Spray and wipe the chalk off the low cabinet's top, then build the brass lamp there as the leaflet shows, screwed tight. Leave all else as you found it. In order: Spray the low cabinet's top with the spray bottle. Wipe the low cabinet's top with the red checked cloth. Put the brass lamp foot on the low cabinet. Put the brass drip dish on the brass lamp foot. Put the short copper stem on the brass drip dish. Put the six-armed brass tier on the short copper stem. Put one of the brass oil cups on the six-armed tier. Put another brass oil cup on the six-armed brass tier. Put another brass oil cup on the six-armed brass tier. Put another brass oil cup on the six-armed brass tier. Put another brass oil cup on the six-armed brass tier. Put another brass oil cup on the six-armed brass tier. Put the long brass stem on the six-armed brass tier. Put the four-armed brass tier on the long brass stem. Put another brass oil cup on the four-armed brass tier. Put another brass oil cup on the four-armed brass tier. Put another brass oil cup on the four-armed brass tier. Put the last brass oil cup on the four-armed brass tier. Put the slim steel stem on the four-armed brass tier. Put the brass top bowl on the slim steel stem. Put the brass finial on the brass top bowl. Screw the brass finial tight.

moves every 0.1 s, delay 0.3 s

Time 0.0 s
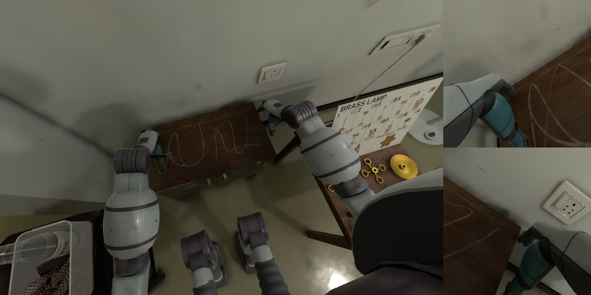C568 R556691359500600500470501595119t521486652i530630654m506630655e615638233 L430680317500600501530501405119t521514652i530370654m506370654e438650180 E482569

hold
R500497500 L500496501
R500489501e505488503 L500488501e506492501
R500479502e507478504 L500479501e510483502
R500472502501500500500e508471504 L500473501501500500500e512477501
R500474499e507473502 L500474500e510478501
R500477499e506474502 L500477499e508479501
R500484499499500500500e504476501 L500484499499500500500e508479500
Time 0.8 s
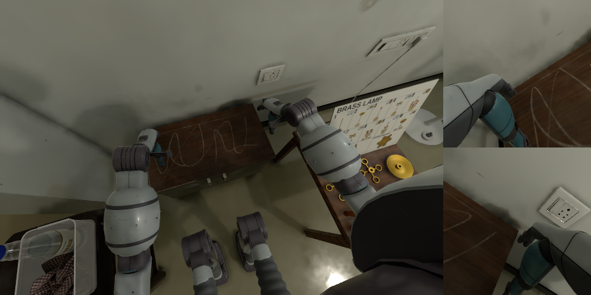C568 R556690362500600500470500595119t521486652i530630654m506630655e616639236 L430679319500600501530501405119t521514652i530370654m506370654e439652182 E482569

R500494498e503485501 L500494498e507487499
L500500499
hold
hold
hold
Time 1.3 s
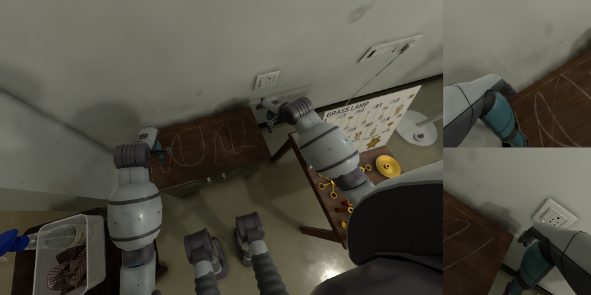C568 R555693364501600499470501595119t521486652i530630654m506630655e618637239 L429681322500600501530501405119t521514652i530370654m506370654e443653185 E482569

hold
R499495497504503499500
R498491492508506497500
R496486483511510496500 L500500500
R497483476513512495500
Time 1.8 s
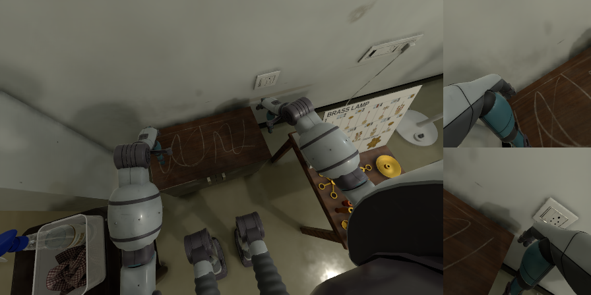C568 R555692363500600500470500595119t521486652i530630654m506630655e618637239 L429681321500600501530501405119t521514652i530370654m506370654e443653185 E482569

R500482464513513496500
R503483455511513496500
R506487447507510497500
R508490444504508498500
R510494442500505500500e495479438
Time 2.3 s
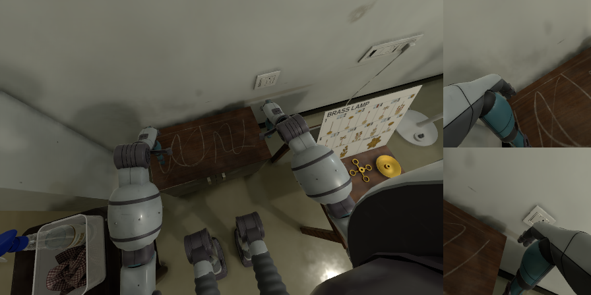C568 R555685353508598518487483598119t521486652i530630654m506630655e607642218 L429681321500600501530501405119t521514652i530370654m506370654e443653185 E482569

R510497442498503501500e503473443
R512499444496501502500
R512501444494500502500
R512504444493499503500
R512507444493499503500
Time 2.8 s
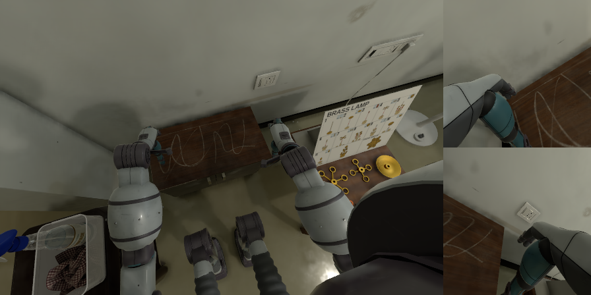C568 R558681325510597520497480598119t521486652i530630654m506630655e599635186 L429681322500600501530501405119t521514652i530370654m506370654e443653185 E482569

R513511446494498502500e519456460
R513514447495497502500e519455464
R512518448495496502500e519455468
R512522448495496502500
R511525450496495502500
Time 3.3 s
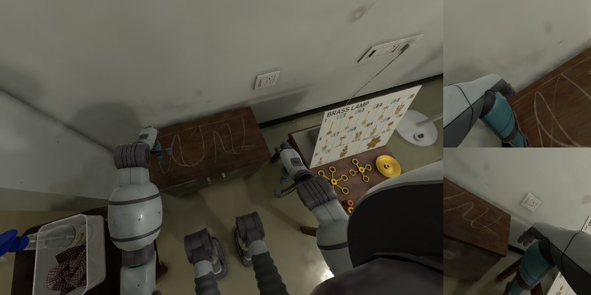C568 R564684297506599511496489599119t521486652i530630654m506630655e607616163 L429681322500600501530501405119t521514652i530370654m506370654e443653185 E482569

R512528451496494502500
R511530453497494502500
R511533455497493501500
R511536456497493501500
R511538458497492501500
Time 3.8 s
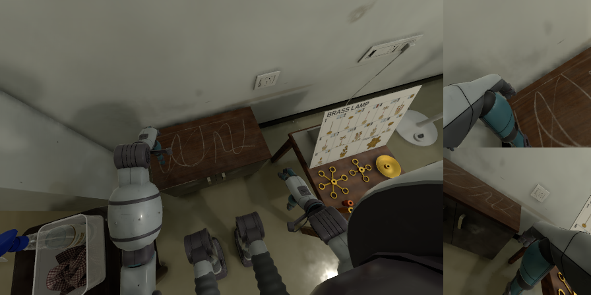C568 R570695272502600504488496599119t521486652i530630654m506630655e614595149 L429681322500600501530501405119t521514652i530370654m506370654e443653185 E482569

R510539460498492501500
R509538463499493500500
R508531471499494500500
R505522480499496500500
R503511491
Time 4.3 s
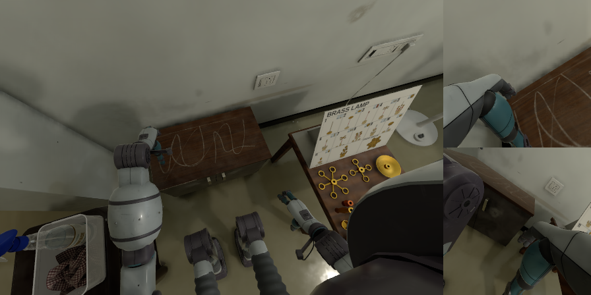C568 R575713250500600501475499597119t521486652i530630654m506630655e619585147 L429681322500600501530501405119t521514652i530370654m506370654e443653185 E482569

R501504496499499500500
hold
R500500500
hold
B498500500
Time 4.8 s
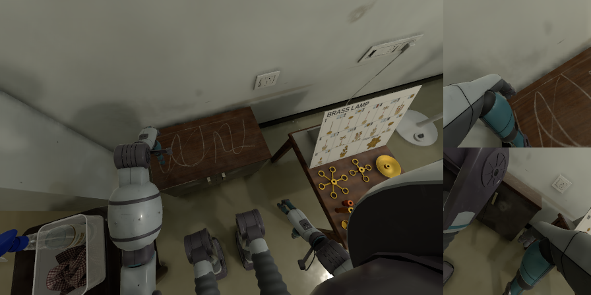C568 R577721243500600500470500595119t521486652i530630654m506630655e619585147 L429681322500600501530501405119t521514652i530370654m506370654e443653185 E482569

B491498498
B482496496
R500500499 B471494493
B461493491
B452491489
B444489488
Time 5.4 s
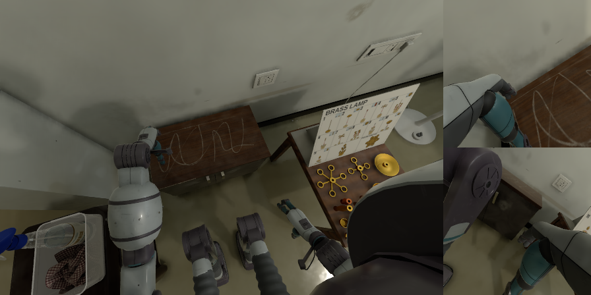C569 R577721242500600500470501595119t521486652i530630654m506630655e621585147 L429681321500600501530501405119t521514652i530370654m506370654e443652184 E482569

B438488486
B433487485
B429487484
B427486483
B426486483
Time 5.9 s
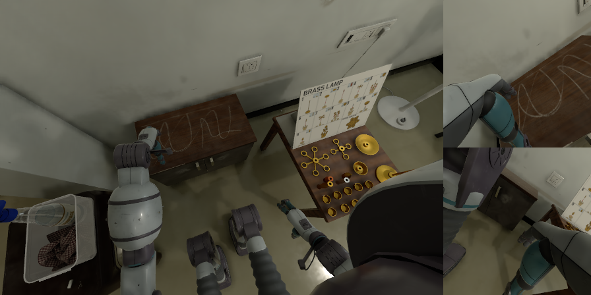C568 R577721243500600500470500595119t521486652i530630654m506630655e620585147 L429681321500600501530501405119t521514652i530370654m506370654e443653185 E482569

B427486483
B429487484
L500500500 B433488485
B439488486
B445489488
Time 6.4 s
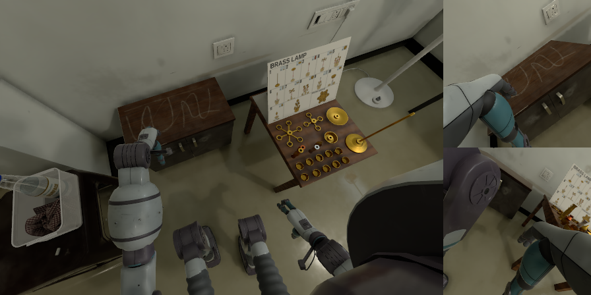C568 R577721243500600500470500595119t521486652i530630654m506630655e620585148 L429681322500600501530501405119t521514652i530370654m506370654e443653185 E482569

B453491489
B461493491
B471495493
B481496496
hold
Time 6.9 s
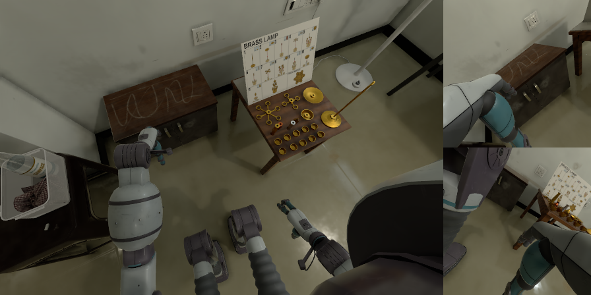C568 R577721243500600500470500595119t521486652i530630654m506630655e619585148 L429681322500600501530501405119t521514652i530370654m506370654e443653185 E482569

hold
hold
hold
hold
hold
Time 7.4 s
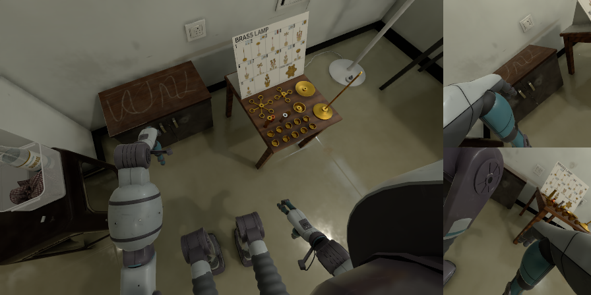C568 R577721243500600500470500595119t521486652i530630654m506630655e620585148 L429681322500600501530501405119t521514652i530370654m506370654e443653185 E482569

hold
hold
E507499
E528494
E561486
E597478
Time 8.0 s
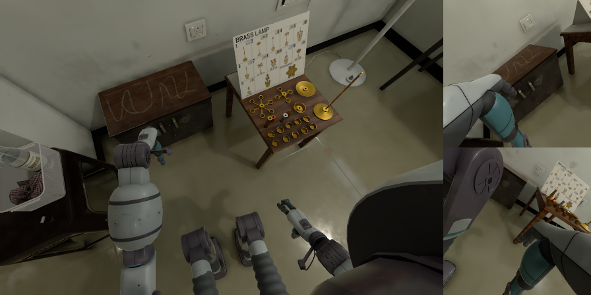C568 R577721243500600500470500595119t521486652i530630654m506630655e620585147 L429681322500600501530501405119t521514652i530370654m506370654e443653185 E482569

E624472
E635469
E629471
E605476
E569485
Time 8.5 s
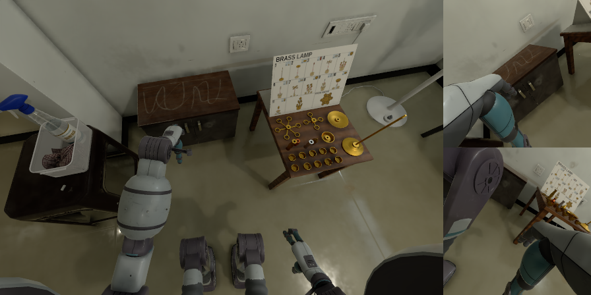C564 R575722218500600500500500600119t521486652i530630654m506630655e586586114 L458682338500600501499501400119t521514652i530370654m506370654e429653204 E500565

hold
hold
hold
hold
hold
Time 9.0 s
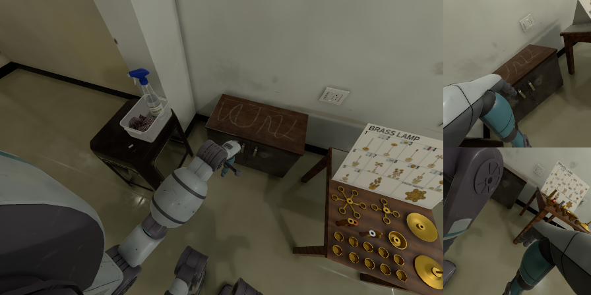C558 R556724183500600500549500587119t521486652i530630654m506630655e516587086 L512683344501600501451501413119t521514652i530370654m506370654e422655240 E529558

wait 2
Le507501494
Le515502488
Le521502484
Le522502483
L497498501501500499500t500498501i500502501m500503500e515500483
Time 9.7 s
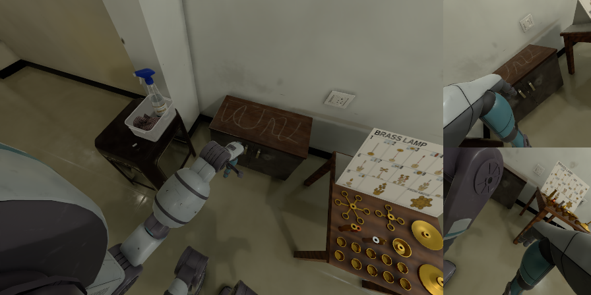C558 R555724181500600500550500587119t521486652i530630654m506630655e513587085 L513683344501600501450501414119t521514652i530370654m506370654e422655241 E530558

L487494504504499495500t500494501i500506501m500506500e497498483
L476490507507498491500t500491501i500509501m500509500
L466487509510496487500t500490501i500510500m500511500
L463484511511495484500t500490500i500510500m500511500
L462484511512495483500t500498500i499500500m500501500
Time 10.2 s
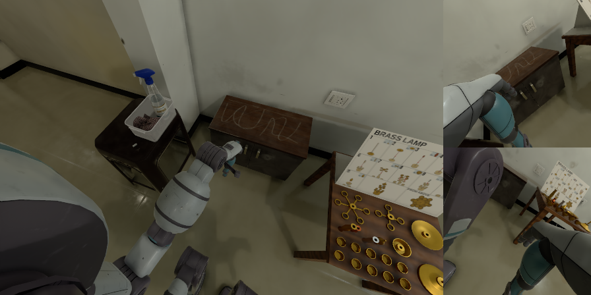C558 R555724182500600500550500587119t521486652i530630654m506630655e513587085 L510681345505600504450506413115t522509653i530375655m506374654e429655233 E530558

L462485512512495483500t500487501i500507501m500503500
L463486511512494483500t500499500i500502500m500502500
L464485511511494483500t500497500m500505500
L466486510511493483500t500501499i500501499m500504500
L467487510511493483500t500491500i500505500m500503500
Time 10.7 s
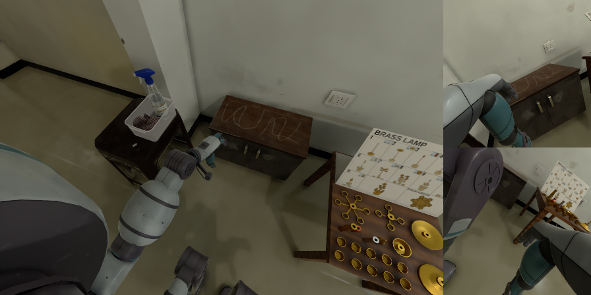C558 R555724182500600500550500587119t521486652i530630654m506630655e513587085 L494673351530593523463534414091t522496654i529386655m506384654e411650221 E530558

L469488509510493483500t500501500i500499500m500501500
L470488509510493482500t500501500i501500500m500501500
L472488509509492482500i500499500
L473490508508492482500
L476490508508492482500
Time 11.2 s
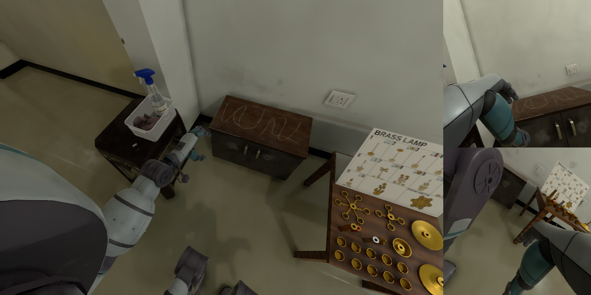C558 R555724182500600500550500587119t521486652i530630654m506630655e513587086 L478665357550575543485557419084t522493654i530389655m506388654e395642212 E530558

L476491507508492482500
L478491507508491482500
L480491506507491482500
L483492505506491482500
L484492505506491482500
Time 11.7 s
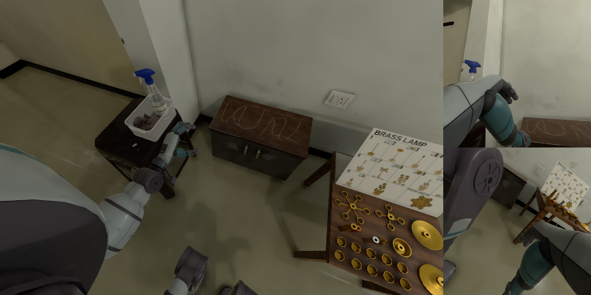C558 R555724182500600500550500587119t521486652i530630654m506630655e513587085 L466658362563550559515567428086t522495653i530389655m506389654e386636210 E530558

L485492506505490482500
L485492506505489483500
L486491507505489483500
L486490508504488484500
L486489509504487484500
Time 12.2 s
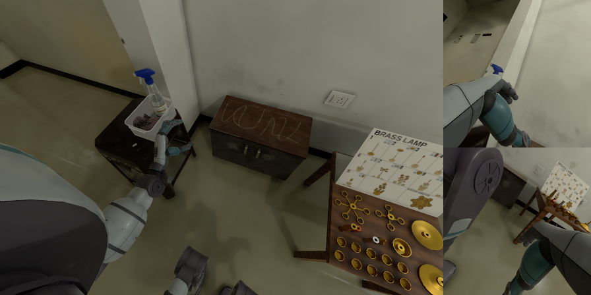C558 R555724182500600500550500587119t521486652i530630654m506630655e513587085 L457653365564523573546564439086t522495653i530389655m506389654e390638209 E530558

L486488509503486484500
L487489509503486485500e547513497
L491491507502490490500e533509500
L496496504501495496500e516504501
L498499501500498499500e506502500
